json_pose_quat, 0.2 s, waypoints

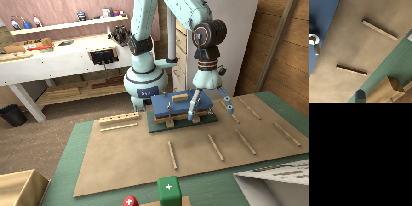R 519 196 154, 17 0 -98, 98 -1 17, 142, tips 0 -83 146, 71 41 146, -71 41 147. Base. Camera 918 -14 522, -79 4 -61, 14 98 -11
{"arm": {"position": [0.519, 0.196, 0.154], "rotation": [0.062, 0.708, 0.701, 0.061], "gripper": 0.142, "thumb": [0.000, -0.083, 0.146], "index": [0.071, 0.041, 0.146], "middle": [-0.071, 0.041, 0.147]}, "base": [0.000, 0.000, 0.000]}

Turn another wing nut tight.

{"arm": {"position": [0.531, 0.208, 0.154], "rotation": [0.061, 0.710, 0.699, 0.061], "thumb": [0.000, -0.084, 0.145], "middle": [-0.071, 0.041, 0.146]}}
